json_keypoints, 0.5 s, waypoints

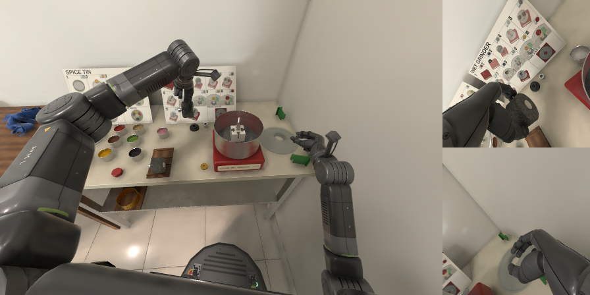R 555 -245 146, 72 58 -38, 62 -79 -4, 19, tips 15 30 124, 23 64 125, 6 64 125, -10 40 66, -21 39 59. L 603 223 219, -21 22 -95, -97 -20 17, 61, tips 16 -9 125, 24 -85 126, 6 -85 125, -10 -42 56, -22 -42 51. Base. Head 7 47. Camera 87 10 576, 65 8 -75, 12 -99 0
{"right": {"points": [468.7, -314.6, 192.3, 542.7, -229.4, 146.8, 567.0, -260.4, 145.4], "thumb": [15.2, 29.7, 124.1], "index": [23.5, 64.3, 124.9], "middle": [6.1, 64.1, 125.2], "ring": [-9.8, 40.3, 65.9], "little": [-21.3, 39.1, 59.3]}, "left": {"points": [628.3, 196.9, 333.6, 564.1, 215.5, 226.0, 642.2, 231.3, 212.5], "thumb": [15.5, -9.4, 124.7], "index": [23.5, -85.4, 125.6], "middle": [6.4, -85.2, 125.1], "ring": [-10.3, -41.7, 56.1], "little": [-21.8, -41.5, 51.2]}, "base": [0.0, 0.0, 0.000], "head": [0.120, 0.819]}

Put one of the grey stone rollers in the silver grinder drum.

{"right": {"points": [469.1, -315.3, 192.8, 542.4, -230.0, 146.6, 567.0, -261.2, 145.1], "thumb": [15.3, 29.4, 124.2], "index": [23.1, 63.6, 124.3], "middle": [6.1, 64.2, 125.3], "ring": [-10.0, 40.2, 65.9], "little": [-21.0, 39.1, 58.4]}, "left": {"points": [653.2, 75.3, 371.9, 597.2, 95.7, 262.6, 661.6, 108.7, 252.2], "thumb": [17.6, -51.3, 113.8], "index": [21.6, -62.1, 122.6], "middle": [6.0, -63.1, 120.0], "ring": [-10.4, -42.7, 55.7], "little": [-21.3, -41.1, 51.9]}, "base": [0.3, -0.1, 0.000]}
